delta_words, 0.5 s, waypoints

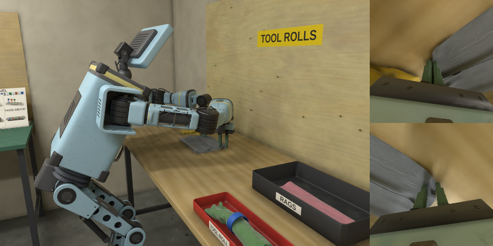R 190 488 1475, 1 100 1, 93 0 -37, 21. L 106 488 1679, 1 100 1, -43 1 -90, 2. Base. Camera 501, -1 24 97, 100 2 0

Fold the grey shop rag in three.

R down 5 tipnear 1 close 5 L down 5 away 1 tipaway 0 open 1 B500500500
